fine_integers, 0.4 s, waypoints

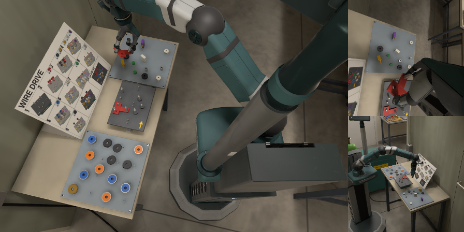R 422 489 1085, -47 35 -81, 44 -70 -56, 43, tips 15 6 124, 15 85 125, 6 44 66. Base. Camera -196 330 1827, 39 -5 -92, -2 -100 5
42231,48909,108506,-24595,-7929,4899,4294,1534,645,12408,1529,8517,12488,624,4361,6605,0,0,0

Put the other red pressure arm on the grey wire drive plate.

34812,49422,106798,-27176,-3846,5072,2844,1560,1270,12414,1575,7787,12476,622,4362,6595,8,0,0
